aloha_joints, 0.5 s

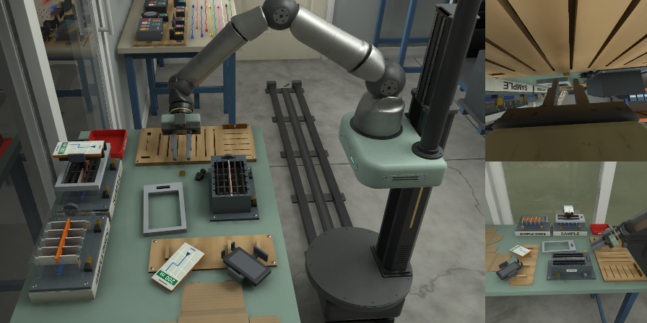R joints 6 53 4 81 58 67 52, 651 143 887, 0 82 -57, -100 1 0, 27. Torso joints 487. Base. Camera 571 1276 1674, -7 -81 -58, -100 8 1
[0.112, 0.921, 0.076, 1.414, 1.015, 1.166, 0.909, 0.25, 0.487, 0.000, 0.000, 0.000]

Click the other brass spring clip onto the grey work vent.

[0.090, 0.943, 0.087, 1.410, 1.023, 1.138, 0.902, 0.25, 0.487, 0.000, 0.000, 0.000]
